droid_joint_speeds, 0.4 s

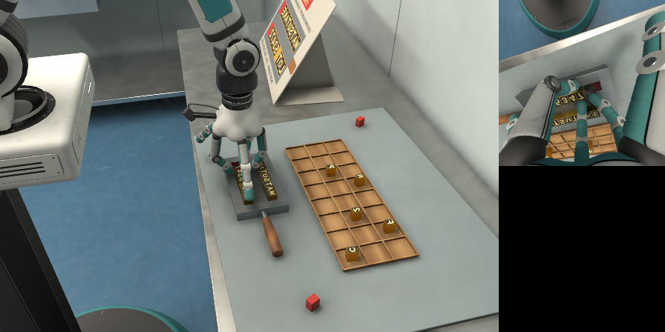R joints -10 30 129 0 23 -9, 436 66 47, -4 -1 -100, 94 33 -4, 25, tips 0 -21 147, 112 -36 130, 12 16 147, -12 17 147, -112 -36 130. Torso joints 760. Base. Camera 345 -717 656, 11 78 -61, 98 -17 -4

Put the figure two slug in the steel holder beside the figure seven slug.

[0.02, -0.14, 0.00, 0.00, 0.14, -0.02, 0.85, 0.000, 0.003, 0.001, 0.000, 0.000, 0.000, 0.000, 0.000, 0.000, 0.000, 0.000, 0.000, 0.000, 0.000, 0.000, 0.000, 0.000, 0.000, 0.000]
